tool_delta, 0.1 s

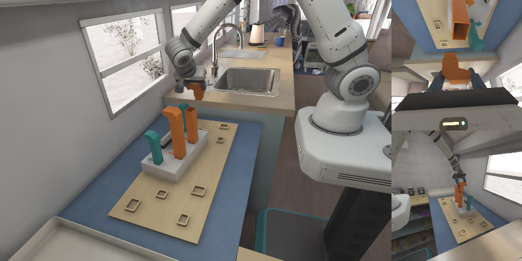R -17 314 806, 20 76 62, -96 1 29, 58. Camera 628, -3 55 84, 100 6 0

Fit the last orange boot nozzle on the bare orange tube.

R508512471511500512494
